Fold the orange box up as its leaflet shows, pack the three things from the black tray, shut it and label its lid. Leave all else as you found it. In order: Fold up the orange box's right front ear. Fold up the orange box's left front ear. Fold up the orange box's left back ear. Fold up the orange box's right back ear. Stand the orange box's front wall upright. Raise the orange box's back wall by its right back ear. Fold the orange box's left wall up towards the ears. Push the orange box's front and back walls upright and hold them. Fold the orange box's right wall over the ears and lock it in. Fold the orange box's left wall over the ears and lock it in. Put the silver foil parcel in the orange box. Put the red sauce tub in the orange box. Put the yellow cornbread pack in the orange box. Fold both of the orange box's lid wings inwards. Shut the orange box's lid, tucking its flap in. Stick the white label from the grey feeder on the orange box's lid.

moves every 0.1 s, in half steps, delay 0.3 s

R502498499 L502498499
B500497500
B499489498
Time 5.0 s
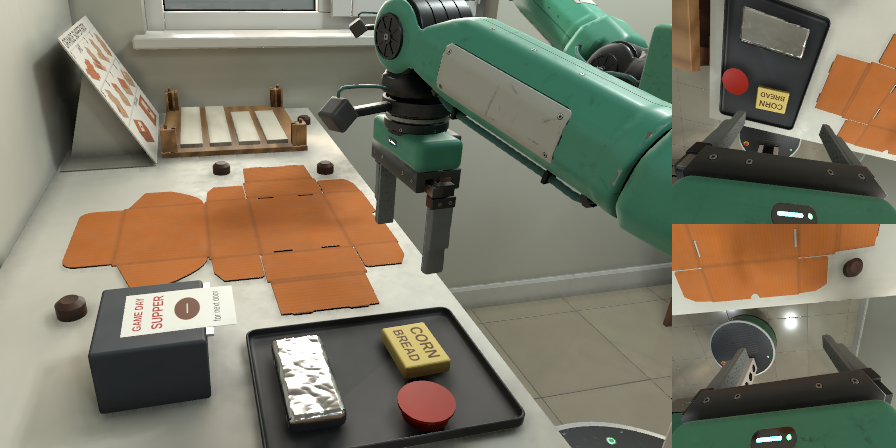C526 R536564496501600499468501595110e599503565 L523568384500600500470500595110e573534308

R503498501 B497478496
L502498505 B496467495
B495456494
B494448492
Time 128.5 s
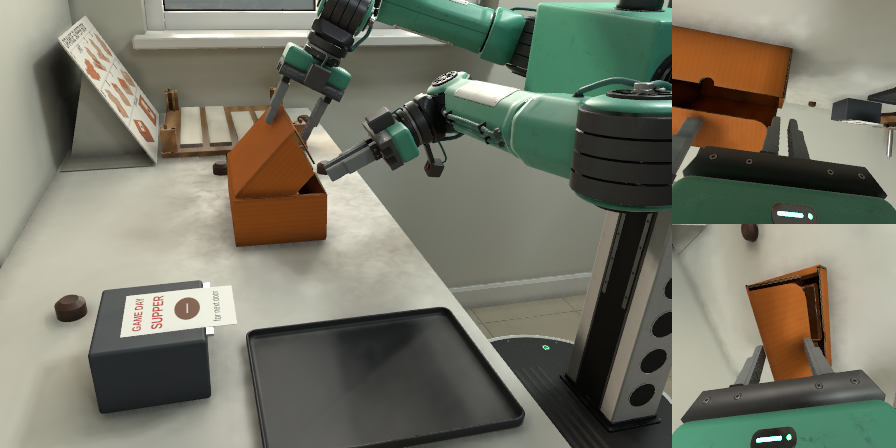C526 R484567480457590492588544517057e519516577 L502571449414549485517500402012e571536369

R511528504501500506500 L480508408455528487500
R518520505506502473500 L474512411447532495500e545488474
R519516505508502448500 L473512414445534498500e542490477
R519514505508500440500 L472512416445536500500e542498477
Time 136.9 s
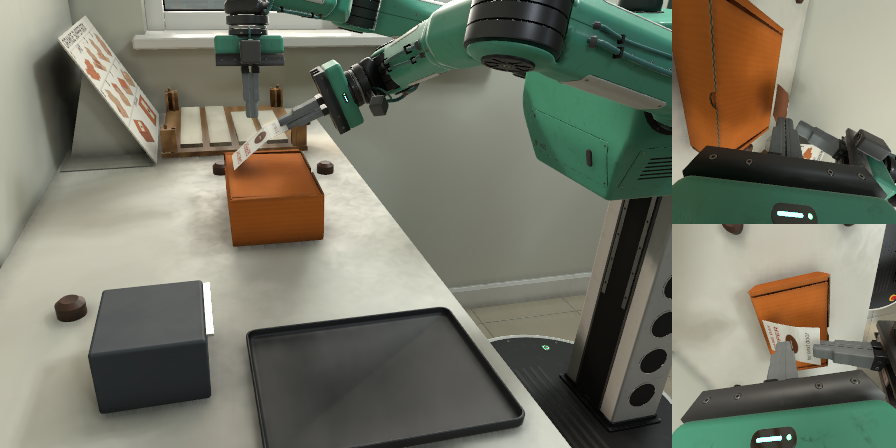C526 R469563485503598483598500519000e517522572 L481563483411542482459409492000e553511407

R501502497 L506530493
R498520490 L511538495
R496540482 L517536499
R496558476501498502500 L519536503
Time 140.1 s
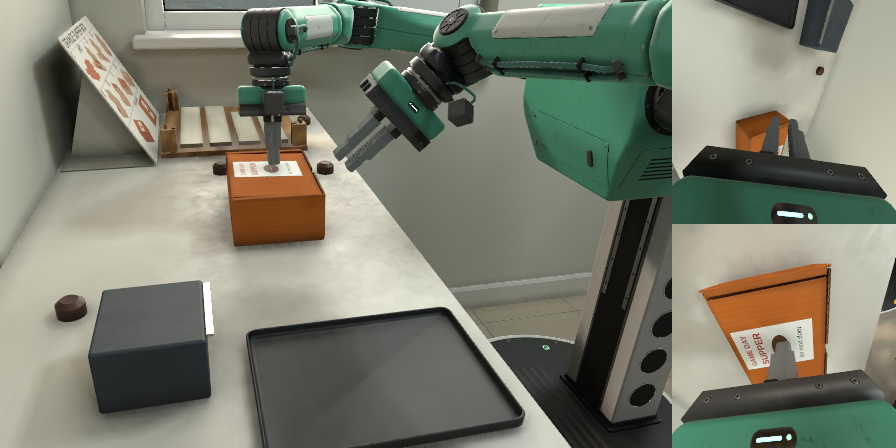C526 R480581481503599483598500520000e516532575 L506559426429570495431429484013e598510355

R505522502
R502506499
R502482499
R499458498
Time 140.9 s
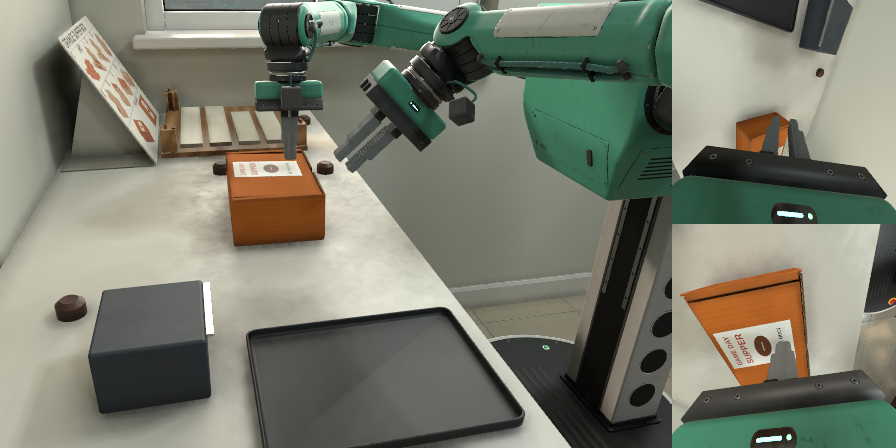C526 R486579482504599483598500520000e516530579 L506559426429570494431429485013e599510355

hold
hold
hold
R500498500
hold
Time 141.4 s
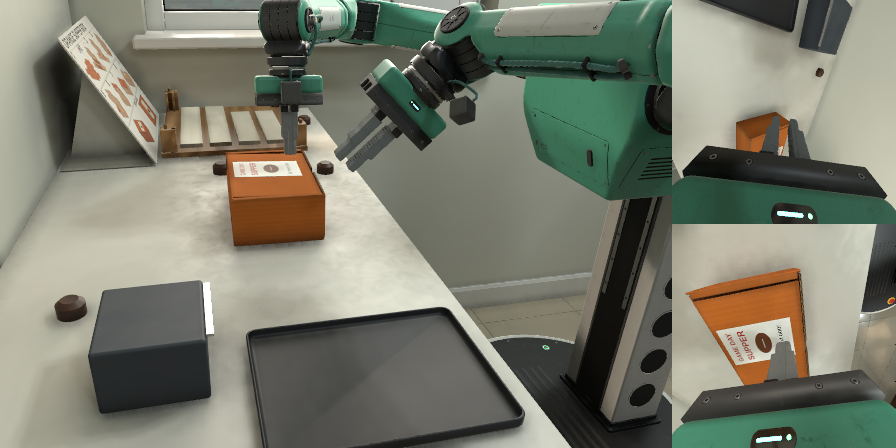C526 R486578483504599483598500520000e517529579 L506559426429570494431429485013e599510355

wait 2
R512476523500500500540e505484517 L502498504500500500540
R525454546500500500540 L502498504500500500540
R535444576498500501540 L503496503500500500540
R544450596498500501540 L503498503500500500533
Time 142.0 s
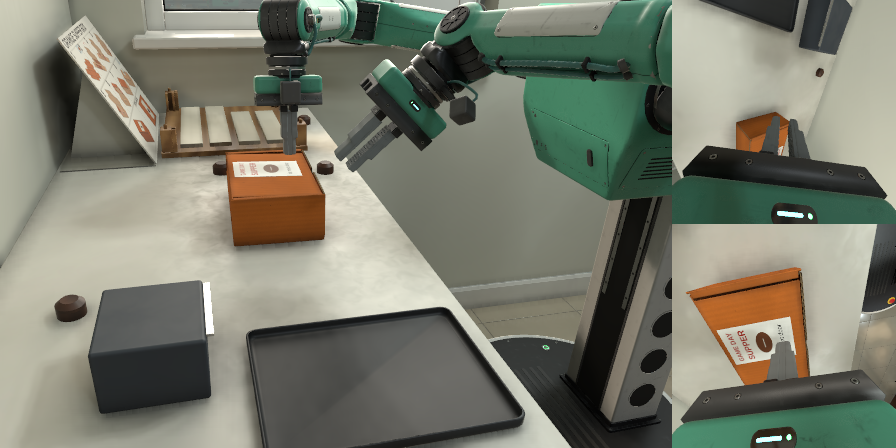C526 R486578482504599483598500520000e516529579 L506559426429570494431429485013e599510355

R545456609497500499527
R547464613
R548468614497500499500
R546470611497500499500 L502498499
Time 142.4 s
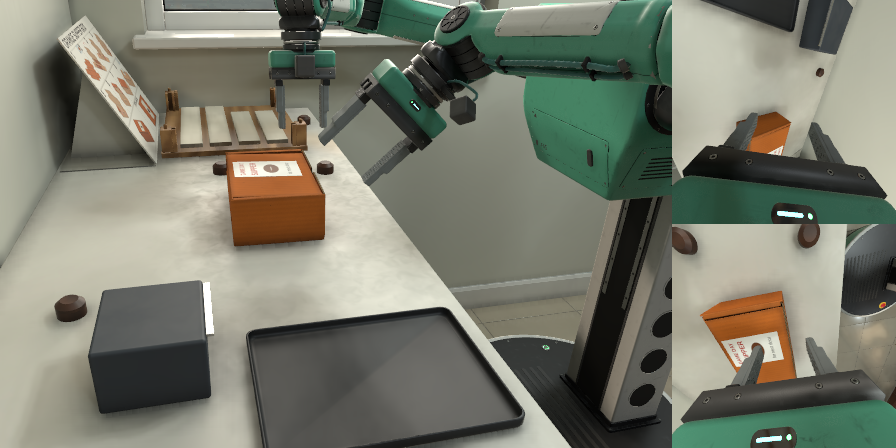C526 R492568497503598483598501520073e521525594 L506559426429570494431429485080e599510355

R537476591e551502576
R529482566499500498500e540498552
R517490534
hold
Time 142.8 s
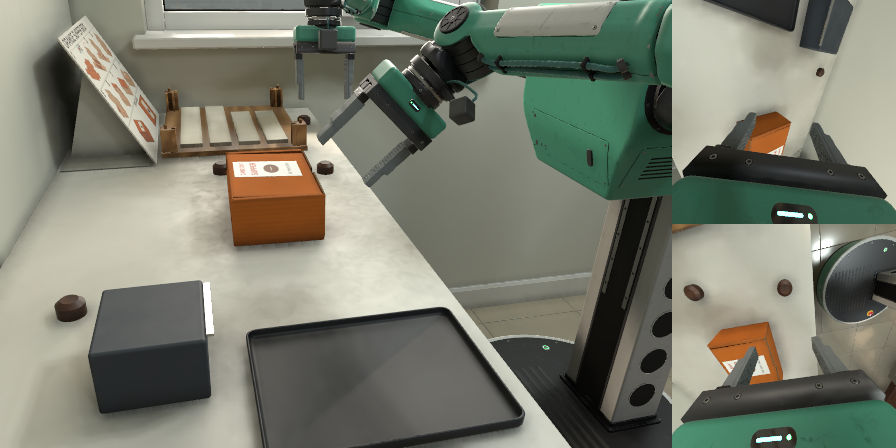C526 R501561520503598480598501520080e532525617 L506559427429571494431429485080e599510355

R502498499
hold
hold
hold
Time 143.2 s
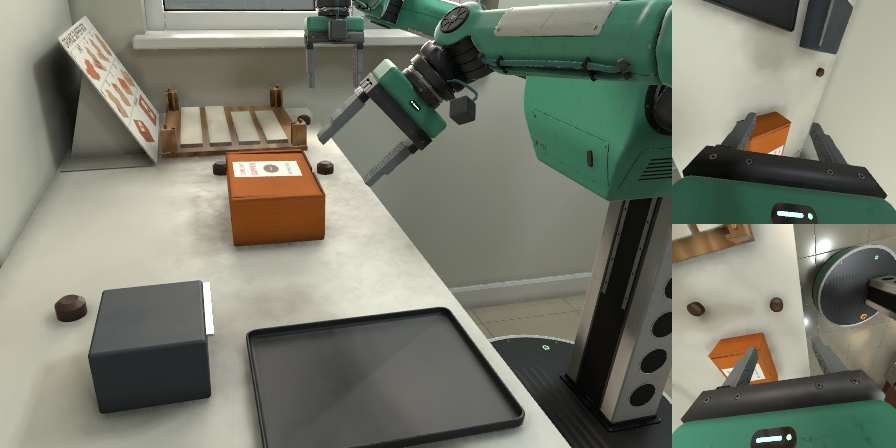C526 R505559529504598480598501520080e538525624 L506559427429571494431429485080e599511355

hold
hold
hold
hold
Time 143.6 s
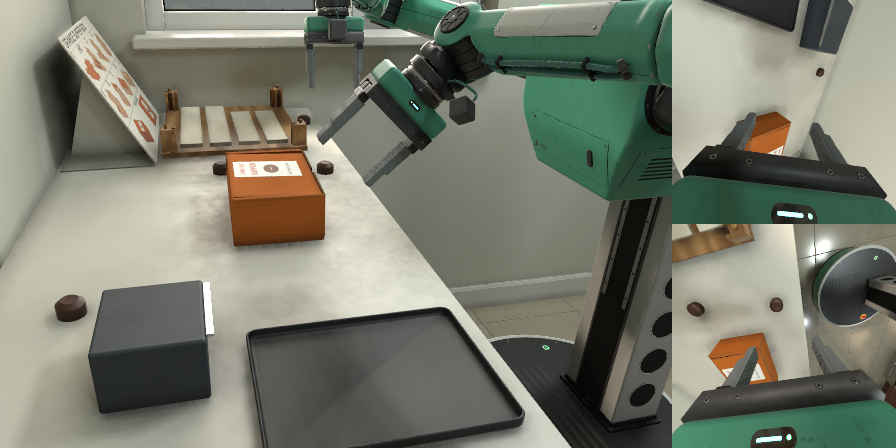C526 R505559529504598480598500520080e538525624 L506559427429571494431429485080e599511355

hold
hold
hold
hold
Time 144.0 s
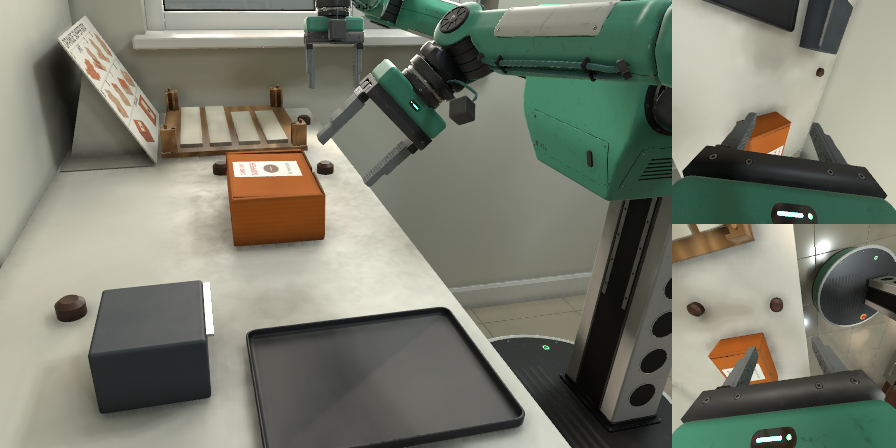C526 R505559529504598480598500520080e538525624 L506559427429571494431429485080e599511355

done
